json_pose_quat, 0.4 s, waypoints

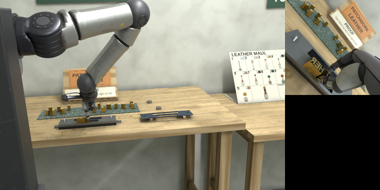R 352 -230 41, 11 1 -99, 99 0 11, 5, tips 13 27 104, 14 50 106, 6 38 53, -8 36 46. Base. Camera -750 -312 435, 95 -12 -28, -14 -99 -3
{"arm": {"position": [0.352, -0.230, 0.041], "rotation": [0.034, 0.706, 0.706, 0.044], "gripper": 0.005, "thumb": [0.013, 0.027, 0.104], "index": [0.014, 0.050, 0.106], "middle": [0.006, 0.038, 0.053], "ring": [-0.008, 0.036, 0.046]}, "base": [0.000, 0.000, 0.000]}

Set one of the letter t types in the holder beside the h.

{"arm": {"position": [0.354, -0.227, 0.036], "rotation": [0.000, 0.708, 0.706, 0.012], "gripper": 0.000, "thumb": [0.015, 0.037, 0.101], "index": [0.014, 0.040, 0.101], "middle": [0.006, 0.038, 0.052]}}
